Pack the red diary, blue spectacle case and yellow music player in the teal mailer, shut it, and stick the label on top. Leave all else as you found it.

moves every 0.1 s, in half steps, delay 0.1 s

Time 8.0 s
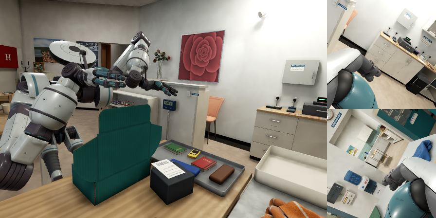C511 R461505422599501511511513401119t521486652i530630654m506630655e367595391 L515528520586541470467500406119t521513652i530370654m506370654e453442598

hold
Li499500500m500502500
Li497500500m500524498
Li494500500m500554482
Li493500499m502567454
Lm503549448
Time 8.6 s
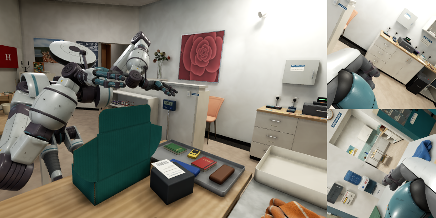C511 R461505422599501511511513401119t521486652i530630654m506630655e367595391 L515528520586541470467500406095t521514652i524372653m506424635e453442598

Lm502521463
hold
Lm500502492
Lm500501494
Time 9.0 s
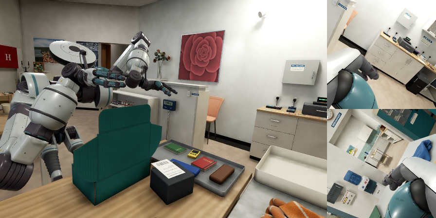C511 R461505422599501511511513401119t521486652i530630654m506630655e367595391 L515528520586541470467500406083t521514652i522375654m508445598e453442598

Ri499500500m500498500
Ri497500500m500476498
Ri494500500m501446482
Ri493500499m502433454
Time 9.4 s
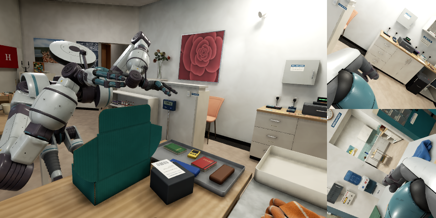C511 R461505422599501511511513401116t521486652i528629654m506615654e367595391 L515528520586541470467500406083t521514652i522375654m508446593e453442598

Rm502451448
Rm502479463
hold
Rm501498492
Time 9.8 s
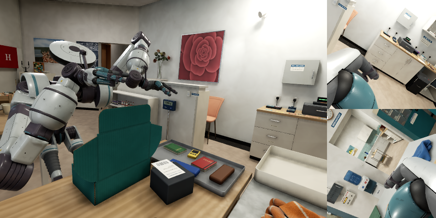C511 R461505422599501511511513401084t521486652i522626654m508555600e367595391 L515528520586541470467500406083t521514652i522375654m508446593e453442598

Rm500499494
R500494500e518514522 L500494500e491488495
R499480501e547532561 L499482501e481470491
R497466503e566534593 L499464501e481456493
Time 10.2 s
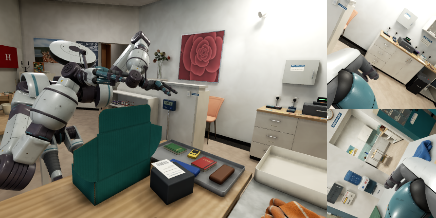C511 R461504422599502511511513401083t521486652i522625654m508554593e368596393 L515527520586541470467500406083t521514652i522375654m508446593e453441598

R497452503e571520606 L497452503e487454502
R500442503499502499500e574500606 L500444503e489454509
R501444501e562488592 L501446501499500499500e492456509
R501450499e549480579 L500450500e494458506
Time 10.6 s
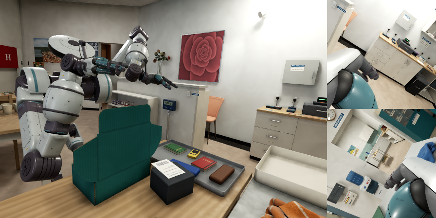C511 R461492423599501512511512401083t521486652i522625654m508554593e385599416 L515516520586540470467500406083t521514652i522375654m508446593e449430598

R501456496e534478568 L499456499500500500500e497460503
R501456499e533476567 L500456497e497460503
R500458500e532474568 L501458499e499460501
R500458500e537472577 L501458501e499460501
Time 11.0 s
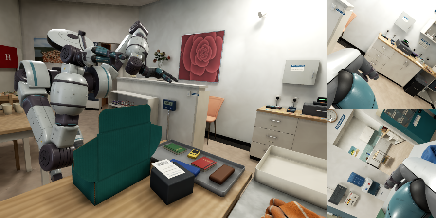C511 R461484423599501511511512401083t521486652i522625654m508554593e390595426 L515507520586540470467500406083t521514652i522375654m508446593e448424599

R501462499e538472585 L501462501e500460500
R503472500e532476594 L501470499e506462494
R503488500e528488593 Le508474491
R503500497e519496565 L501498499501500501500
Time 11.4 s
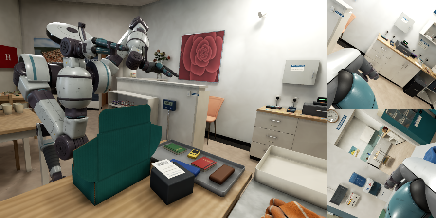C511 R461477423599501511511512401083t521486652i522625654m508554593e399589448 L515500520586540470467500406083t521514652i522375654m508446593e449414598

Re511500529
hold
hold
hold
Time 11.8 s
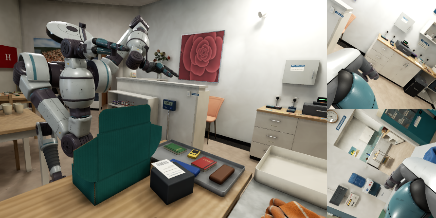C511 R461478422599501511511512401083t521486652i522625654m508554593e400589451 L516501520586541470467501406083t521514652i522375654m508446593e449414598

R493510490507498504500t500502501i499497501e488498472 L506496503493500499500t500498501i499503501e513516524
R485524478513498510500t500505501i499494500e474496443 L516496504484502499500t500495501i499506500e528534549
R475538462519498518500t500509501i500491500e461492413 L527494509473502499500t500491501i500509500e543560577
R472544457522498523500t500511501i500491499e458484402 L533490512467500497500t500489501i500509499e548576589
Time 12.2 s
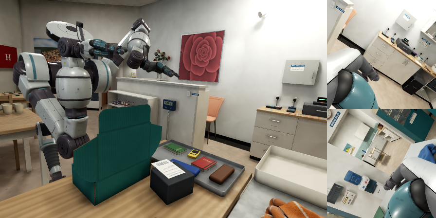C511 R459482418599506512511521403075t521490653i521618656m508554593e395589442 L518500520586538465466491406076t521510653i521382656m508446593e454421606

R472536460520498525500t500512501e465474409 L531490513467500497500t500488501e539572578
R479522469515498522500i500495499e465464406 L527492509470500497500i500505499
R481514476512496522500t500504498i500493500e437452377 L523492508473502496500t500496498i500507500
R485508481509498520500t500506499i500490500e407440348 L519494507477502498500t500494499i500510500
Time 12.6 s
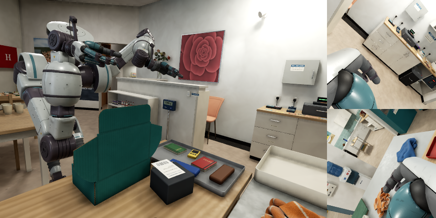C511 R455488413597518515508532406060t522502654i521611654m508554593e390585428 L524498522587529459466474410060t522498654i521389654m508446593e459431617

R485504483508498518500t500508500i500489500e390424343 L516494504482500499500t500492500i500511500
R487506485508498518500t500510500i500495500e393420366 L513496504484500499500t500490500i500511500
R485506486508498518500t500511500i500496500e417426402 L514498505484500499500t500489500i500505500
R488502489508498518500t500504500i500495500m500500499e434430424 L517496508482500499500t500489500i500504500
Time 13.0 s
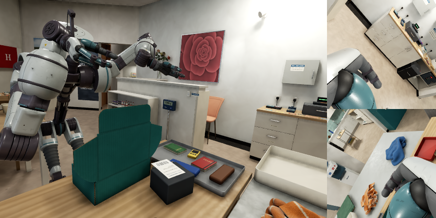C511 R451491408594530516503539408043t522513653i521600654m508554593e366568395 L527496523586522455465462415042t522487653i522403655m508446593e461438626

R490500488511496524500t500499500i500499500e424402414 L526496511475500501500t500499500i500504500
R484498482512496531500t500501500i500499500e405370405 L531494513465500502500t500493500i501512499m500500497
R478496477515498536500i500498500e407356415 L531496513459498503500t500499500i500501500m500499500
R475492477517498538500t500511499i501489499m500500498e420360436 L531496513459498503500i500499500
